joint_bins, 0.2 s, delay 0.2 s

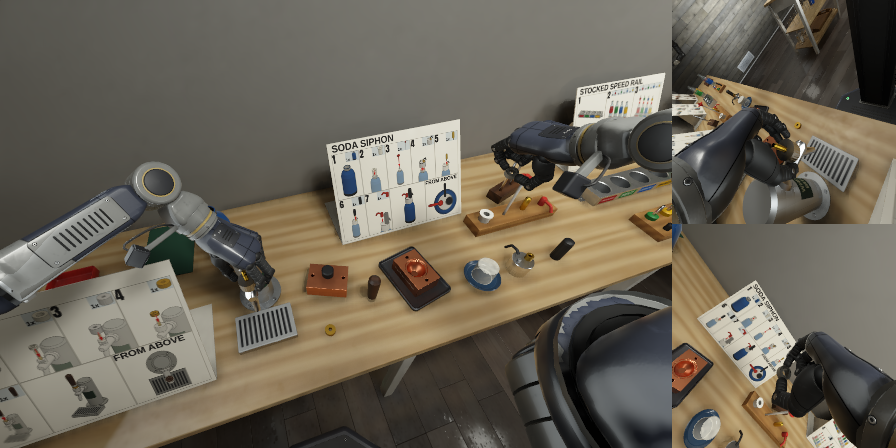R joints 107 85 -71 109 89 -58 -18, 421 -458 376, 27 -20 -94, 94 27 21, 9, tips 18 30 106, 18 62 108, 6 45 64, -10 42 58, -22 41 52. L joints 30 79 -90 76 116 -79 -80, 450 55 212, 0 0 -100, 52 86 -1, 40, tips 15 -19 124, 24 -74 125, 6 -74 125, -10 -40 66, -22 -39 59. Torso joints 667. Base. Head -17 49. Camera 108 -24 726, 63 -20 -75, -30 -95 0

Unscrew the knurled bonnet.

128 128 128 128 128 128 129 14 128 128 128 128 128 128 128 128 128 128 128 128 128 128 128 124 131 125 124 131 124 116 79 128 128 128 128 125 128 128 125 128 128 128 128 128 128 128 128 128 128 128 128 128
